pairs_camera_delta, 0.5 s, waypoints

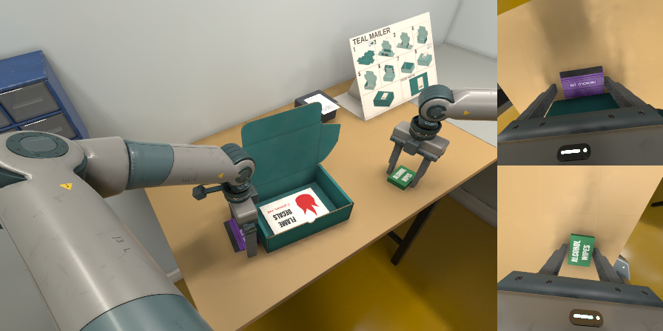R 467 32 887, 6 71 70, 65 51 -57, 65. L -15 180 785, 6 71 71, -36 -65 68, 119. Base. Camera 692, -6 -71 -71

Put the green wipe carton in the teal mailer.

R: position x=+0 y=+0 z=-1 rotation rx=+0.3 ry=+0.0 rz=-0.1 grip=-9 | L: position x=+0 y=+0 z=+1 rotation rx=+0.0 ry=+0.0 rz=+0.1 grip=-6 | base forward=+0 left=+0 turn_left=+0.0
